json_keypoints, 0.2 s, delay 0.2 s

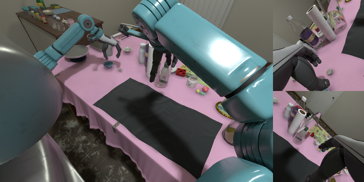R 570 -52 274, 0 0 -100, 100 0 0, 96, tips 15 -12 123, 21 106 124, 4 106 125. L 682 342 125, -1 0 -100, -89 46 1, 50, tips 15 -14 124, 21 -79 125, 4 -80 125. Camera 226 -220 541, 55 45 -70, 64 -77 2
{"right": {"points": [570.2, -51.9, 393.8, 512.3, -52.0, 273.7, 628.3, -51.9, 273.8], "thumb": [15.0, -12.0, 123.1], "index": [21.2, 105.6, 124.3], "middle": [4.0, 106.3, 125.3]}, "left": {"points": [682.5, 342.1, 244.6, 650.8, 358.3, 124.8, 712.7, 325.8, 124.4], "thumb": [14.8, -14.3, 123.8], "index": [21.0, -78.8, 125.1], "middle": [4.3, -79.6, 125.4]}}

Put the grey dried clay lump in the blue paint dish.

{"right": {"points": [570.4, -51.9, 393.7, 512.4, -52.0, 273.7, 628.4, -51.9, 273.7]}, "left": {"points": [724.1, 348.5, 207.1, 698.5, 372.0, 87.0, 750.8, 325.5, 87.2], "thumb": [14.8, -14.3, 124.8], "index": [21.0, -79.0, 125.2], "middle": [4.3, -79.1, 124.8]}}
